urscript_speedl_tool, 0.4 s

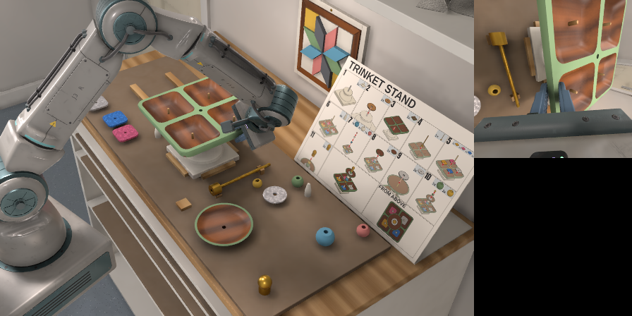R 2 855 1094, -36 75 55, -42 -66 62, 17. Base. Camera 995, 0 65 76, 100 0 0

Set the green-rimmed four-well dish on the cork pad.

speedl(in_tool([-0.002, -0.009, 0.017, 0.01, 0.03, 0.00]), a=5)
rq_move(255)
set_base([0.000, 0.000, 0.000])
